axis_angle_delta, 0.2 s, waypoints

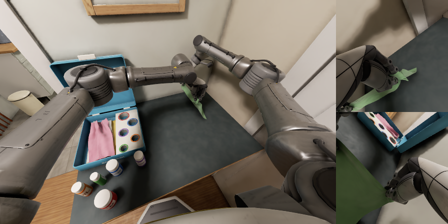R 772 -252 143, 17 2 -98, -16 99 0, 0, tips 17 42 134, 26 53 136, 7 51 136, -11 51 132. L 595 -281 143, 0 0 -100, -15 99 0, 0, tips 18 -45 133, 30 -54 135, 7 -55 135, -12 -52 132. Base. Head -12 46. Camera 137 -19 555, 68 -14 -72, -20 -98 0

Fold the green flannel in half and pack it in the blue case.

right position: -0.6 1.0 2.6; rotation: 0.92 -0.35 -0.16 0.7; thumb: 0.4 3.1 -1.6; index: -0.6 -2.0 -0.9; middle: -0.2 -0.9 -0.6; ring: 0.0 0.1 0.0
left position: -0.8 1.1 2.6; rotation: 0.39 0.32 -0.86 0.7; thumb: 0.3 -2.8 -1.4; index: -1.0 1.6 -0.9; middle: -0.1 0.8 -0.5; ring: 0.0 0.0 0.0
base: -0.1 0.1 0.0
